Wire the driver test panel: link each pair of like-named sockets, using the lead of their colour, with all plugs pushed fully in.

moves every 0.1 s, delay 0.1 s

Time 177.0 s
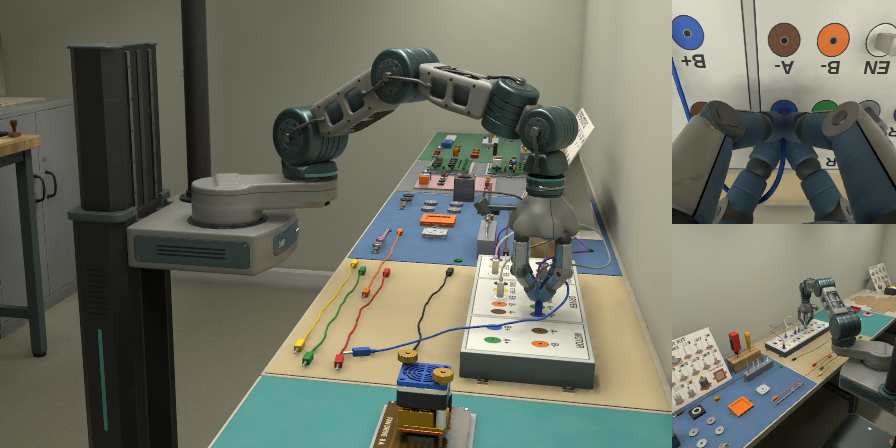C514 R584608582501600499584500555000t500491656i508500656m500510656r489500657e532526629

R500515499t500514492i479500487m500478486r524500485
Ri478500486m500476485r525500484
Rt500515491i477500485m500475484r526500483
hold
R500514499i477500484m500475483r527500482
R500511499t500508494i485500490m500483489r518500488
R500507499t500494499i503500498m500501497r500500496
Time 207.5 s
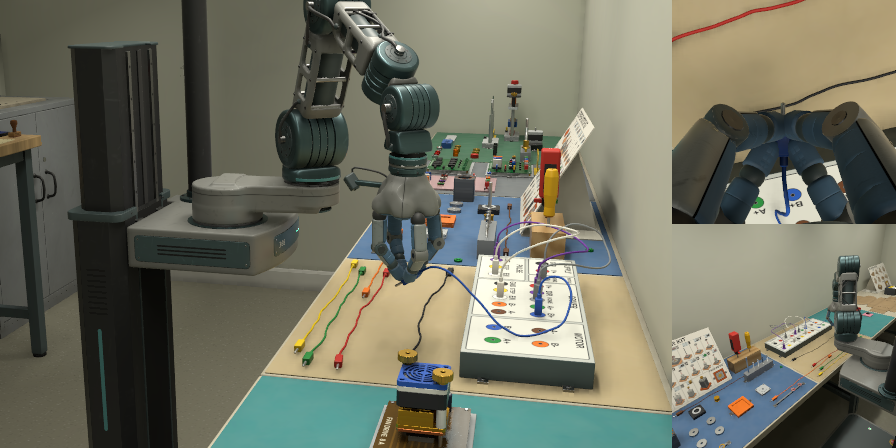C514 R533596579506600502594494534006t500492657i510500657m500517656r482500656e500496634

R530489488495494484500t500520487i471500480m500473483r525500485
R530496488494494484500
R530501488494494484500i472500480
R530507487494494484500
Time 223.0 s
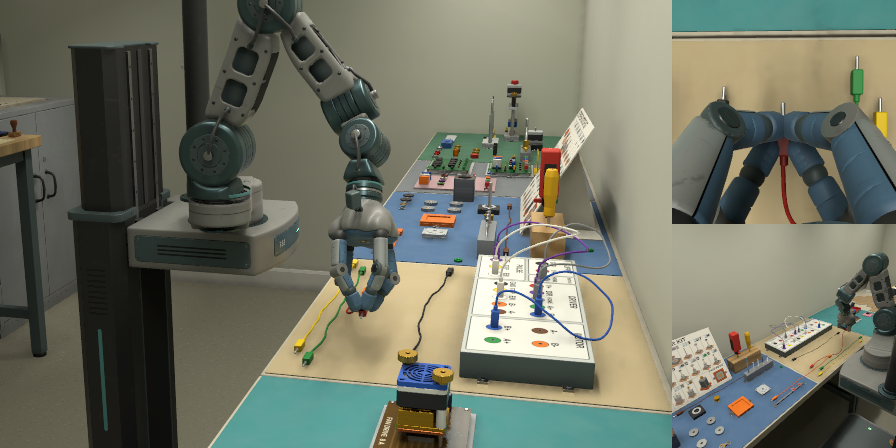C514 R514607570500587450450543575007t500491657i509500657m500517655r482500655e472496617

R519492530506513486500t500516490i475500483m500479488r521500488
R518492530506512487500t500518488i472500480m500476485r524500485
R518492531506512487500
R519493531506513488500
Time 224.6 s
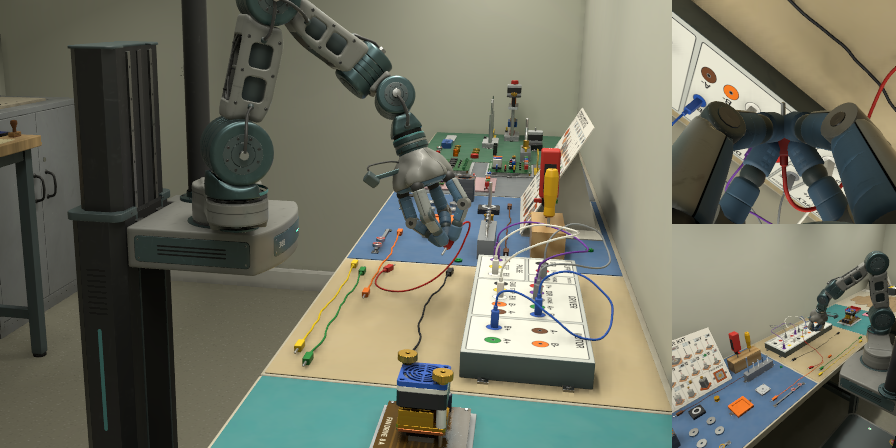C514 R553595619535590474544508589007t500492656i509500657m500517655r482500655e475494626

R536496502511513490500t500516491i475500483m500479488r521500488
R538498500511512490500t500517489i472500480m500476485r523500486
R537499498511512490500
R537500498511512490500
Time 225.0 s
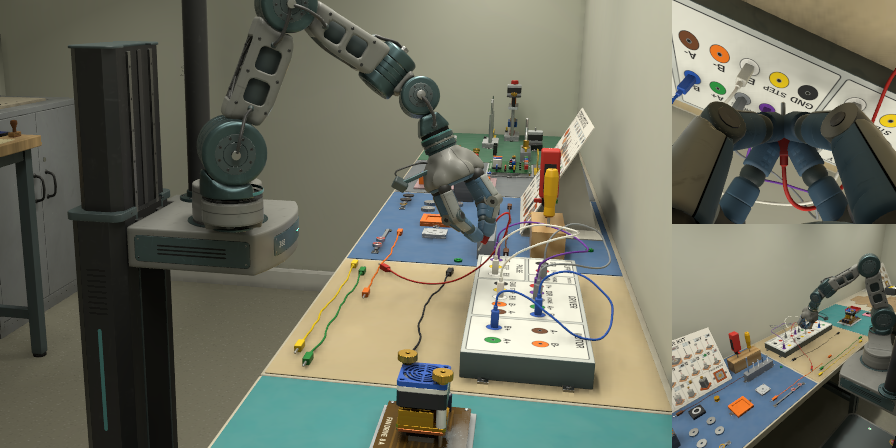C514 R569594620543588481561487579007t500491656i509500657m500517655r482500655e483497625

R537504498511512491500
R535510498511512491500
R528521498510510492500
R520530499508507494500
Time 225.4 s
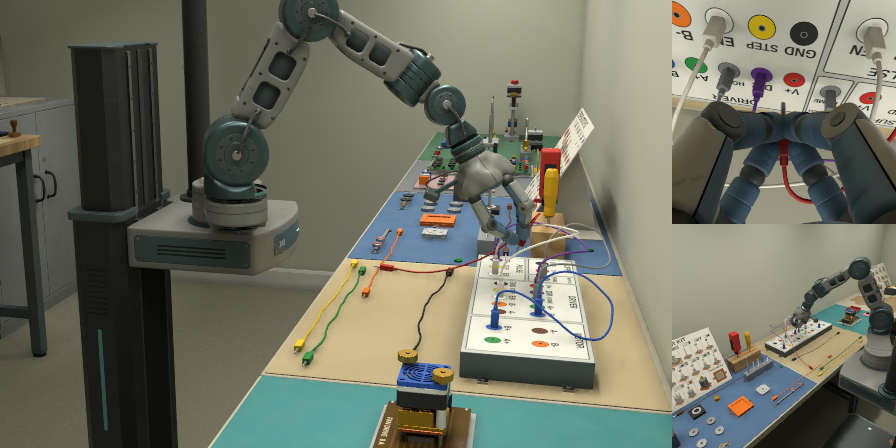C514 R585597620552584486571467563007t500492656i509500657m500517655r482500655e494502625

R512530499505504497500
R505523500
R501513500
Rt500515491i475500483m500479488r520500488
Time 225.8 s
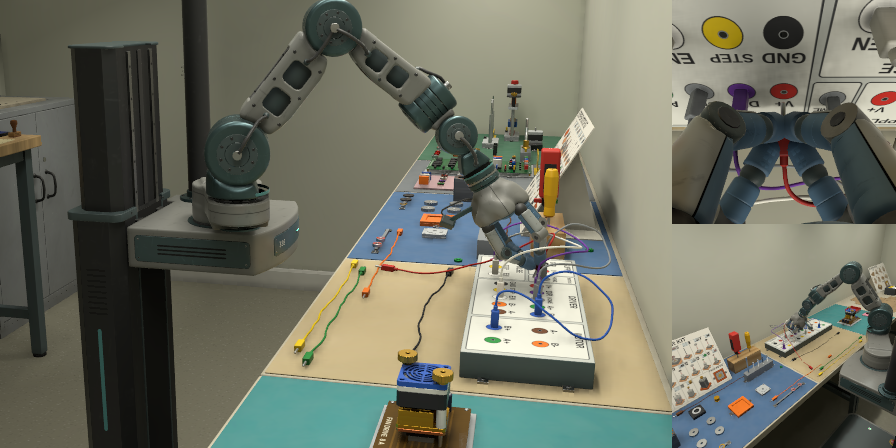C514 R590608620554583488572461557007t500492656i509500657m500517655r482500655e500506625

Rt500512493i480500487m500484491r515500492
hold
R500500500t500514491i477500484m500481489r519500489
R501503500500500499500t500517490i474500482m500477487r522500487
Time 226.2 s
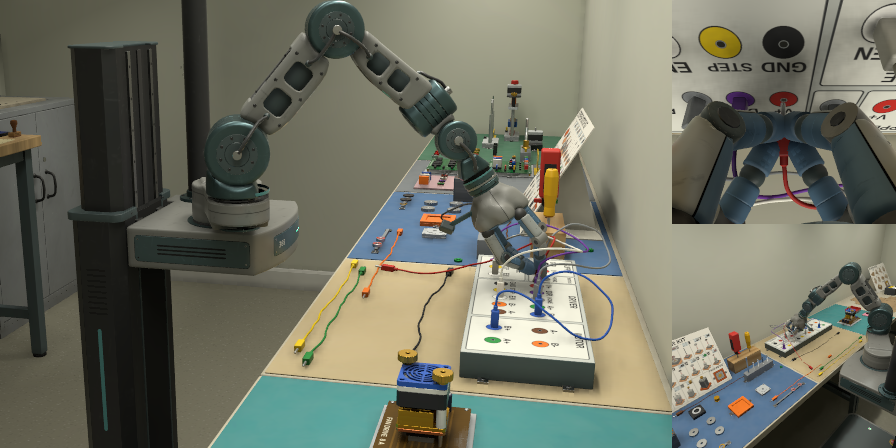C514 R590608620554583488572461557007t500491656i509500657m500517655r482500655e501507625

R502506500t500517489i473500481m500477486r523500486
R503506499
R504503499
R503502499m500477486
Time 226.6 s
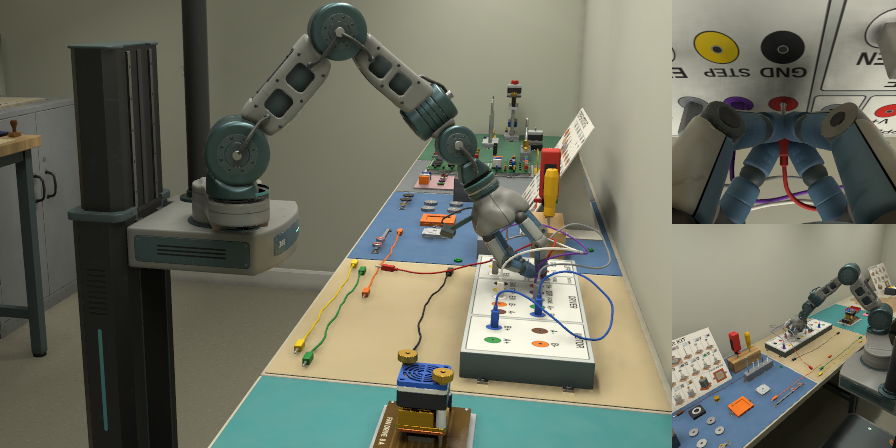C514 R591610619555583488572460557007t500491656i509500657m500517655r482500655e502508625

R502502499
R499501500500500502500
R495499501500500503500
R493499501501500504500
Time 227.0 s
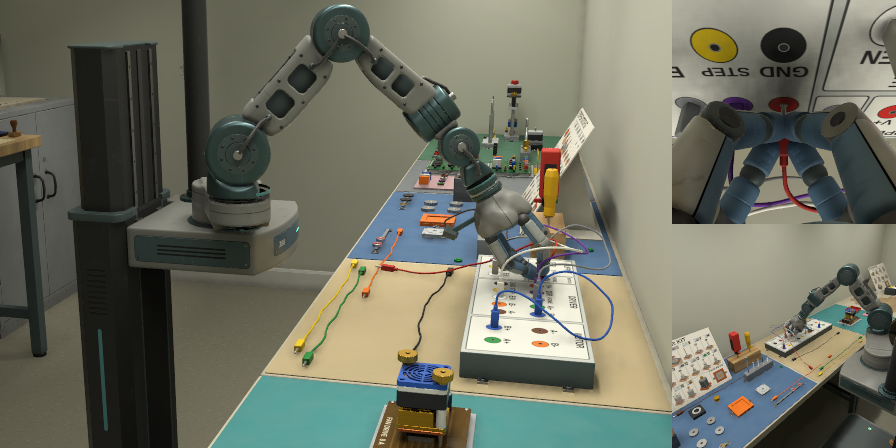C514 R591611619554584489573461557007t500492656i509500657m500517655r482500655e503508625

R491499501501500506500t500520488i470500477m500473483r527500483
R495500500502500511500t500522486i466500474m500470480r530500480
R499501500503500516500t500524483i463500469m500467476r533500476
R501503499504500519500i464500470r533500477
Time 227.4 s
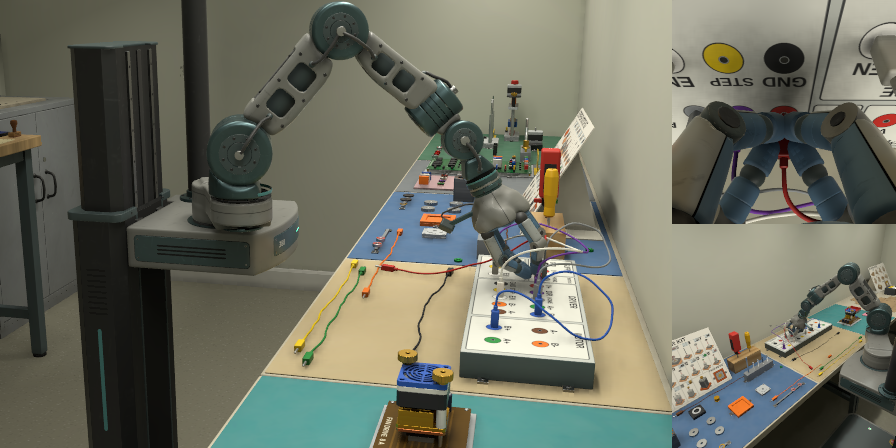C514 R588611620543590491577469556006t500492656i508500657m500517655r483500655e505508624

R502503499504500520500
R502503499504500520500
R502502499504500519500t500523484m500468477r532500477e529517498
R501501499503500515500t500515490i474500480m500476485r524500485
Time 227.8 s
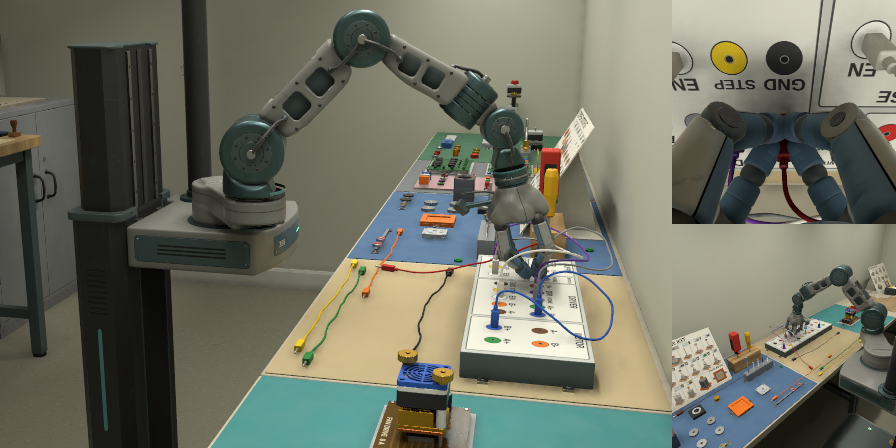C514 R589611620517599496583488555006t500492656i508500657m500517655r483500655e516513623

R501500499502500510500t500498498i497500494m500493496r508500496
R500499500501500506500t500486501i513500500m500505502r495500502
R500498500t500485502i515500501m500507502r493500502
R502495499500500501500m500507502r493500502
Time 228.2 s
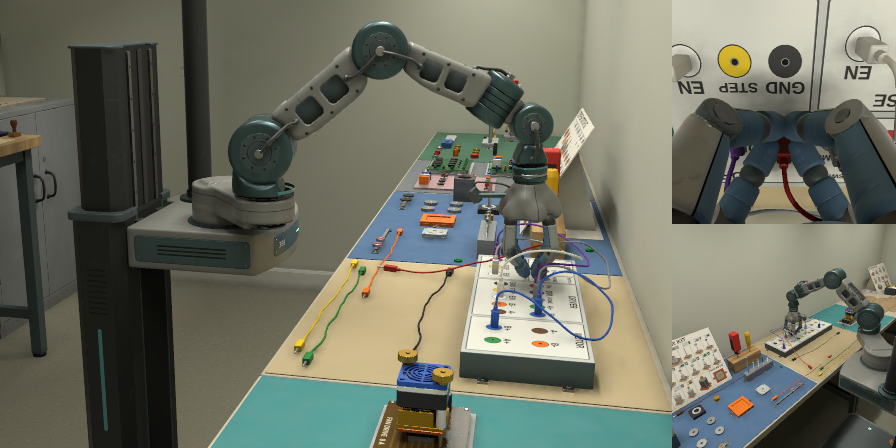C514 R588610620504600499583497555016t500485656i513500655m500519656r480500656e520515623

R504492499500500502500m500506502r494500502
R508492498r497500501
R512494498501500502500m500503501r500500501
R509496499r501500500
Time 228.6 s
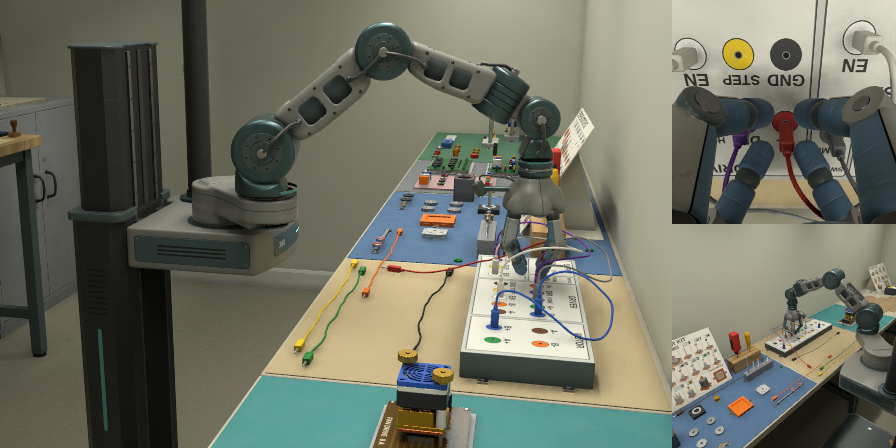C514 R591607619501600499584499555030t500476657i524500657m500525658r475500658e523516623

hold
Rm500501500
R500500499t500505500i495500500m500495500r506500500
Rm500494500
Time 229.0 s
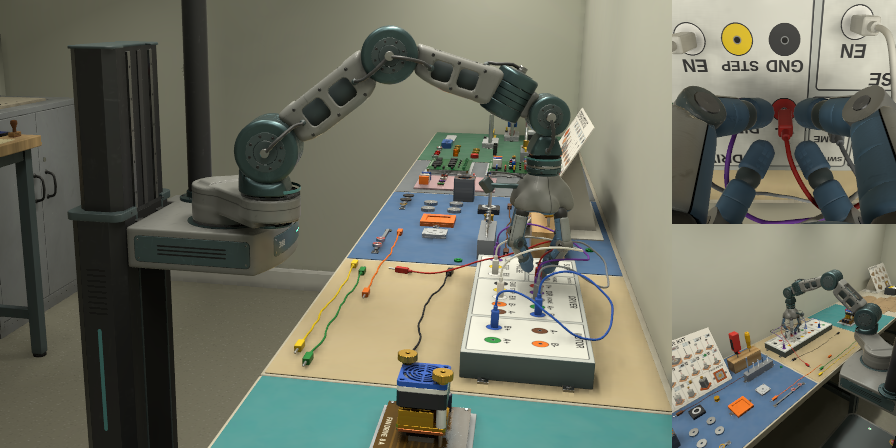C514 R592607619501600500583500555031t500476658i524500657m500526658r476500658e524517623

R500501500t500505500m500494500r506500500
Rt500505500i495500500m500494500r506500500
Rt500505500i495500500m500494499r506500499
Rt500505500m500494500r506500500
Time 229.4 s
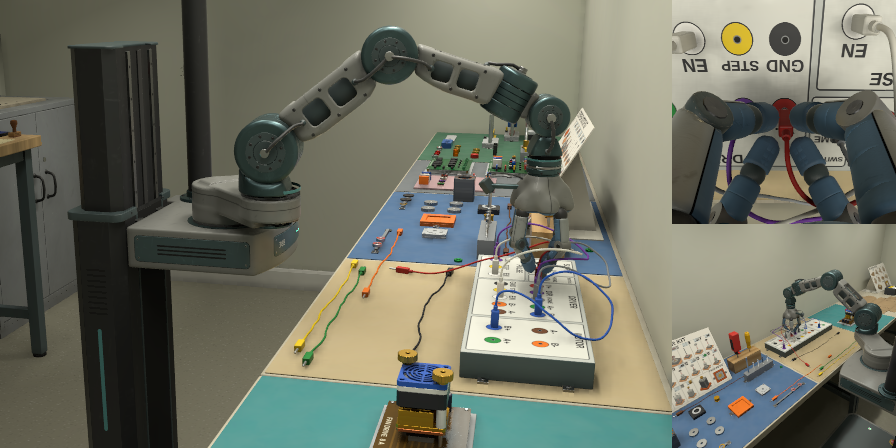C514 R592607619501600500583500555017t500483658i518500657m500519658r483500658e524517623

Rt500505500i495500500m500494500r506500500
Rt500505500i495500500m500499500r500500499
Rt500501500i497500500m500500499r499500499
Rt500507497i491500496m500488495r512500495
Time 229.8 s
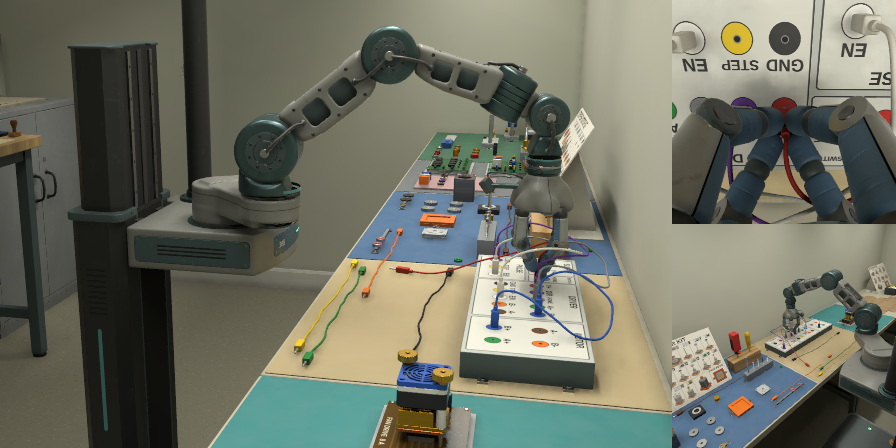C514 R592607619501600500584499555010t500487658i514500658m500517659r485500658e524517623

hold
Rt500506497m500488495
Rt500505497i493500496m500490495r509500496
R500502500t500505498i492500496m500489495r510500495
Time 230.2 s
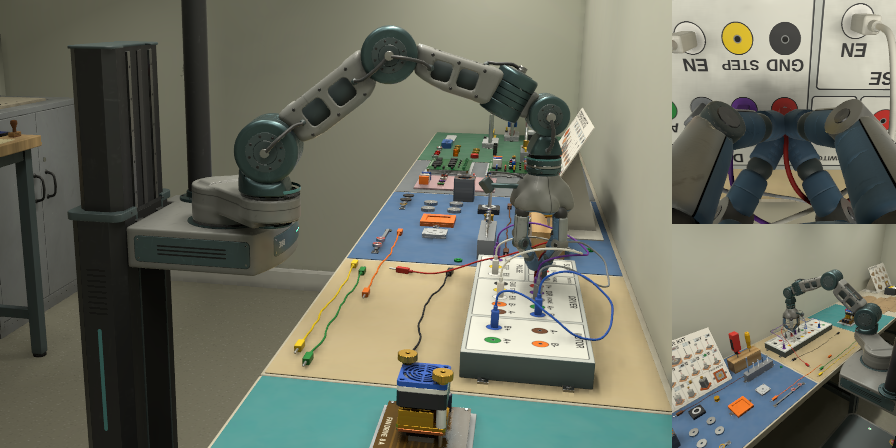C514 R592607619501600500584499555003t500491657i511500657m500513658r489500657e524517623

Rt500505497i491500495m500488494r511500494
Rt500506497i490500494m500486493r512500493
Rt500507496i488500493m500485492r514500492
R500503500i487500493m500484491r515500492
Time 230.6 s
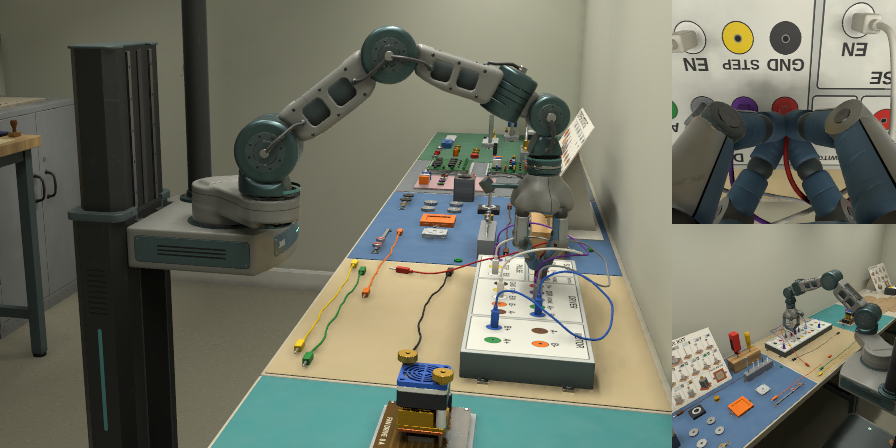C514 R592607619501600500584499555002t500491656i511500656m500512658r490500657e524517623

Rt500508495i486500492m500483490r516500491
R500505500
R499508501t500509495i484500491m500481489r518500490
R499510501t500510495i483500490m500480489r519500489
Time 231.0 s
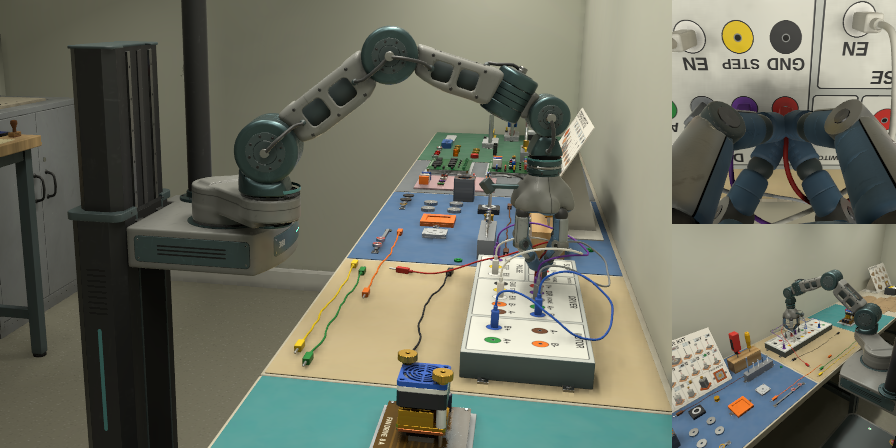C514 R592607619501600500584499555001t500492656i510500656m500512657r491500657e525517623

R500511500t500511494i482500489m500479488r519500488
R500511500500500501500t500512493i481500488m500478487r520500487
R500513500m500477486r521500487
R500514500t500513493i479500487m500476485r522500486
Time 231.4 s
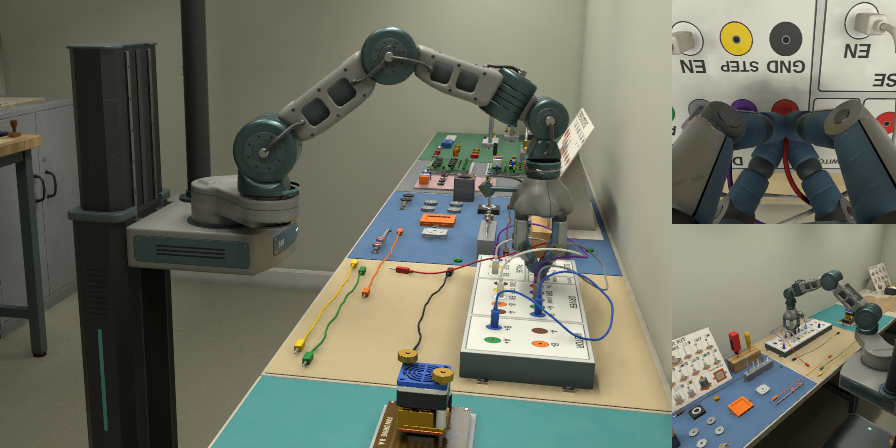C514 R592608619501600500584499555001t500492656i510500656m500512657r491500656e525517623

Rt500514492i478500486m500475484r523500485
Ri477500485m500474483r524500484
Rt500515491i476500484m500473482r525500483
hold
Rt500516490i474500482m500471481r527500481
R500513500i476500483m500472481r526500482
R500509500t500506495i487500490m500484489r514500490
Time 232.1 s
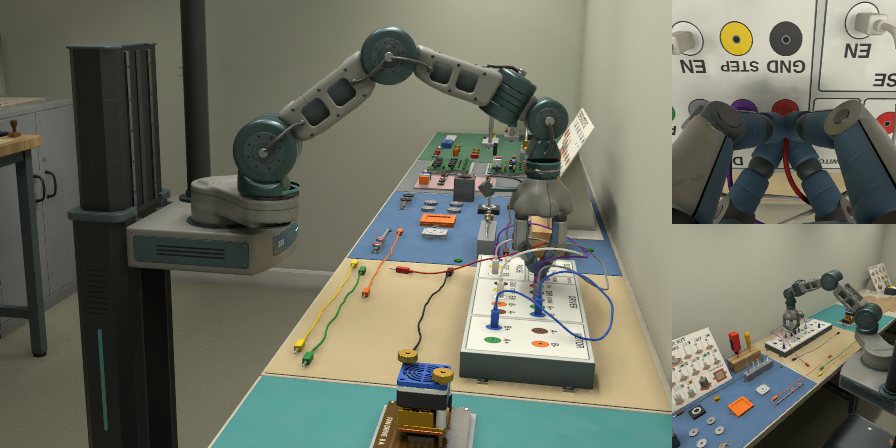C514 R592608619502600499584499555001t500492656i510500656m500511657r492500656e525517623

R500506500t500491500i505500498m500503497r495500498
R500503500t500483502i515500501m500513500r484500501
R500499501t500482503i517500502m500515501r481500502
R500495501t500488502i514500503m500516503r482500503
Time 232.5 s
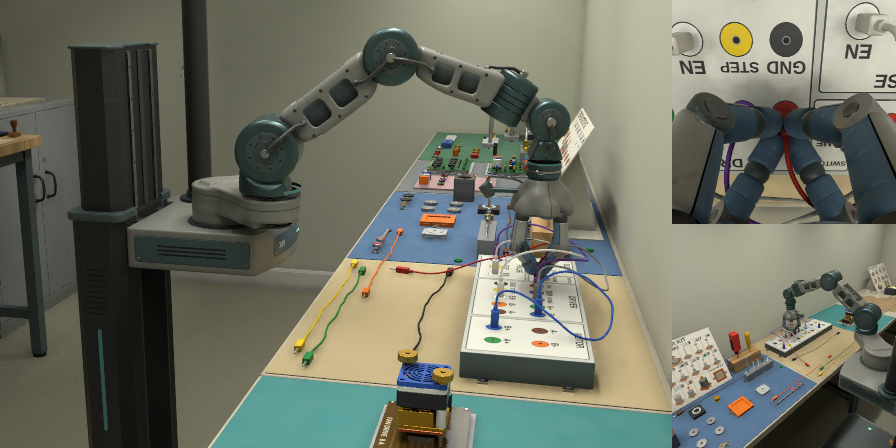C514 R592609619500600500584500555023t500478657i520500656m500520656r481500656e525518623

R500490500t500496501i506500502m500512502r493500502
R500485500i501500501r499500501
R499479501t500501500m500505501r502500500
R497470504500501501500m500502501
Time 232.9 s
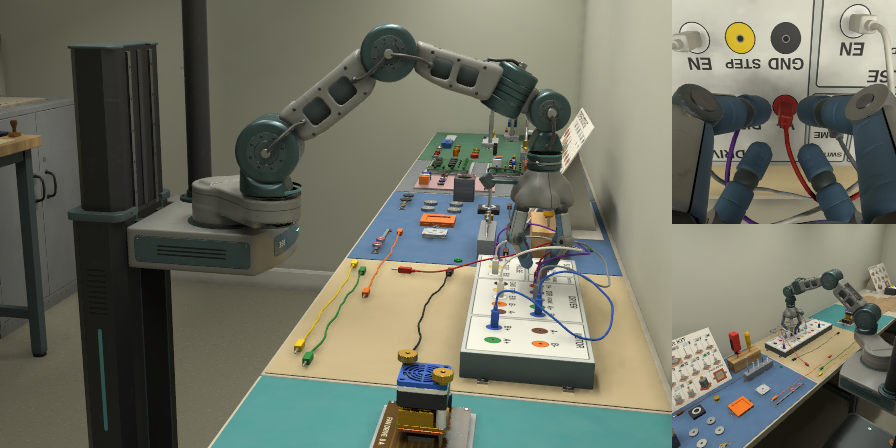C514 R592602619500600500584500555038t500474658i526500658m500531658r474500658e523515624

R490467509501502503500m500499501
R478476520503503506500m500495500e487489502
R467487529505505509500
R462494533505506510500m500496499
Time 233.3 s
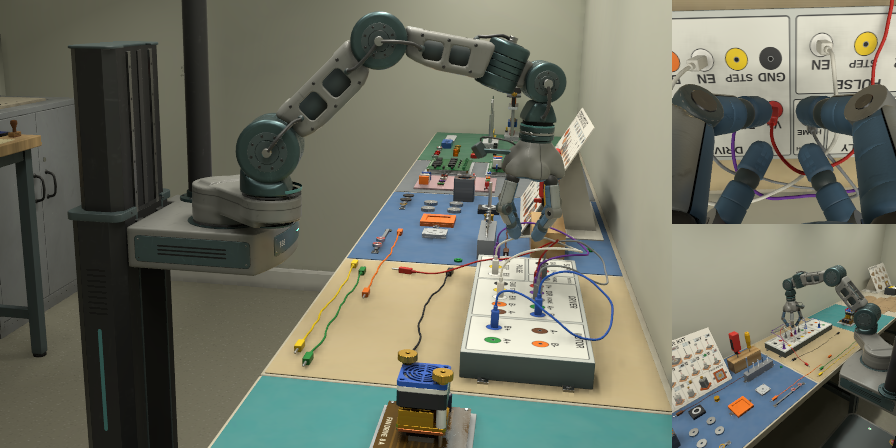C514 R583592627493600504586504551035t500474658i526500658m500528658r474500658e518510625

R461499535505506510500
R460500535505506511500
R460501534505506511500
R461503534505505511500m500499500
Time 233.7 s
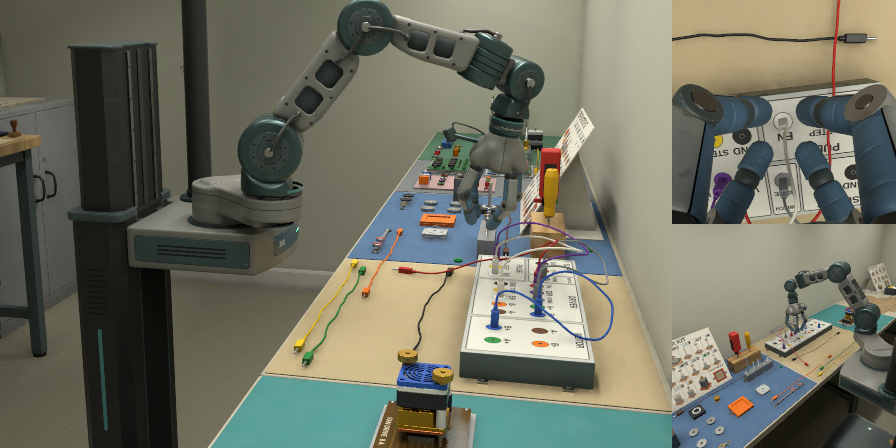C514 R566591642480597511589514543033t500474657i526500658m500526658r474500658e513504628

R461506535505505512500
R462511534505506512500
R463517533504506511500
R464522532504505510500
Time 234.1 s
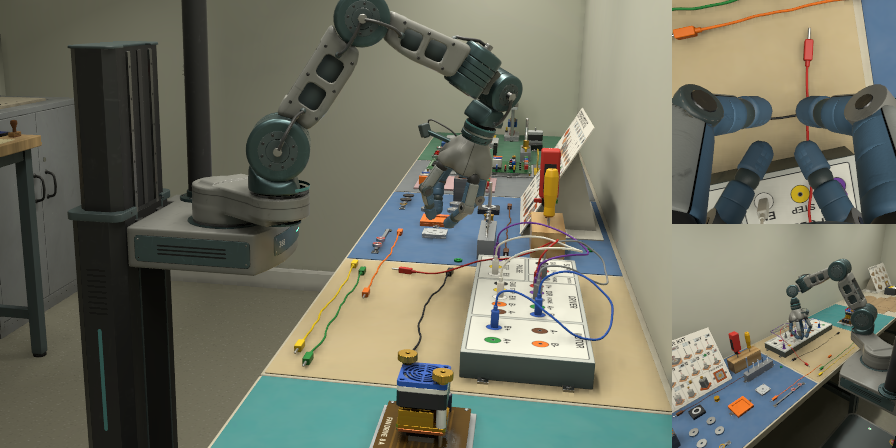C514 R550595656466592518589525537032t500474657i526500658m500525658r474500658e512502631

R467526530504504510500
R472528525503504509500
R478528519502504508500
R487525512502502505500
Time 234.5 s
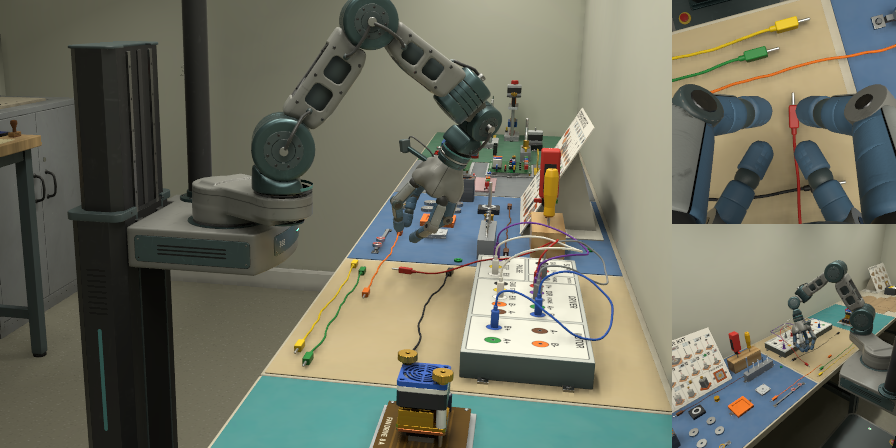C514 R537607667456586524587536533032t500474657i526500658m500525658r474500658e517504635

R494520506501501502500
R498510501
hold
hold
